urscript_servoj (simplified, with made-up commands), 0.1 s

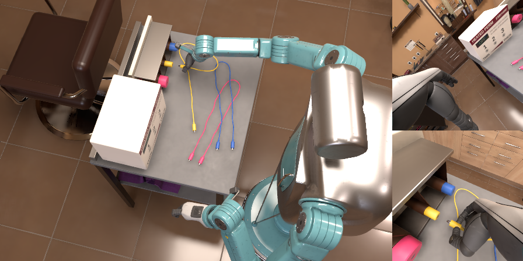R joints 38 32 -29 72 28 -77 116, 577 -348 51, 38 46 -80, 0 -87 -50, 1, tips 17 36 105, 18 58 108, 6 46 62. L joints 19 30 -10 144 26 -113 32, 377 242 229, -2 0 -100, -100 0 2, 96, tips 15 12 123, 21 -106 124, 4 -106 125. Torso joints 389. Base. Camera 256 496 1655, 12 -35 -93, -97 -24 -4
right: servoj([0.6643, 0.5546, -0.5015, 1.2482, 0.4885, -1.3495, 2.0259])
right: rq_move(253)
right: set_thumb([0.017, 0.036, 0.105])
right: set_index([0.018, 0.058, 0.108])
right: set_middle([0.006, 0.046, 0.062])
left: servoj([0.3271, 0.5263, -0.1703, 2.5101, 0.4489, -1.9794, 0.5621])
left: rq_move(0)
left: set_thumb([0.015, 0.012, 0.123])
left: set_index([0.021, -0.106, 0.124])
left: set_middle([0.004, -0.106, 0.125])
set_torso([0.389])
set_base([0.000, 0.000, 0.0000])

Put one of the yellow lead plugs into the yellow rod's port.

right: servoj([0.6655, 0.5524, -0.5031, 1.2433, 0.4863, -1.3451, 2.0243])
right: rq_move(255)
right: set_thumb([0.019, 0.048, 0.099])
right: set_index([0.021, 0.044, 0.100])
set_base([0.000, 0.000, 0.0003])
